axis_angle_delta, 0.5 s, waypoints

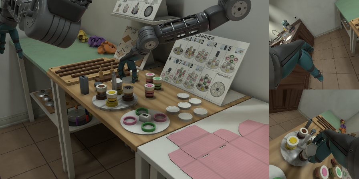R 341 -203 116, 0 0 -100, 97 -26 0, 50, tips 15 13 125, 24 77 125, 6 78 125, -10 43 55. L 632 148 282, 0 0 -100, -100 0 0, 96, tips 15 12 123, 21 -106 124, 4 -106 125, -13 -107 122. Base. Camera -246 750 551, 46 -79 -40, -87 -50 -1

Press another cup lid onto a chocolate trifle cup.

right position: 0.1 -0.1 -3.3; rotation: 0.01 0.46 -0.89 0.6; gripper: 3.5; thumb: 0.1 2.7 -0.5; index: -0.1 -1.3 -0.2; middle: 0.0 -1.4 -0.3; ring: 0.0 0.0 0.0
left position: 0.0 0.0 0.0; rotation: -0.35 0.93 -0.01 0.1
base: 0.0 0.0 0.0
